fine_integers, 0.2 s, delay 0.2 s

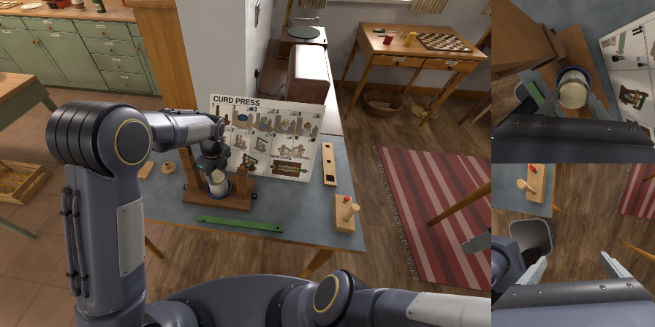R 139 -520 282, 0 0 -100, 0 -100 0, 103. L 497 44 108, 0 1 -100, 71 -70 0, 55. Base. Head -6 50. Camera 48 -9 711, 63 -7 -77, -11 -99 0
13864,-51960,28225,-31415,47,33,10318,49713,4444,10791,-28956,-12048,-17,5456,0,0,0,-1054,8809

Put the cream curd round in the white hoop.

13871,-51964,28220,-31422,47,34,10318,49712,4464,10724,-28930,-12122,-65,6756,-1,-4,0,-1055,8809
